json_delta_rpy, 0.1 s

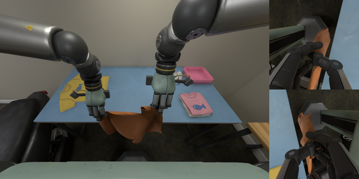R 320 -94 283, -31 1 -95, -95 0 31, 0, tips 0 5 139, 23 -8 140, 0 17 150, -23 -9 140. L 321 156 208, -30 0 -95, 95 0 -30, 0, tips 0 -5 140, 23 9 140, 0 -17 150, -23 8 141. Base. Head 0 49. Camera 133 0 603, 66 0 -75, 0 -100 0

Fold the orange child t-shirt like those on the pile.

{"right": {"position": {"x": 2.1, "y": -0.3, "z": -9.5}}, "left": {"position": {"x": 1.8, "y": 0.0, "z": -9.6}}}
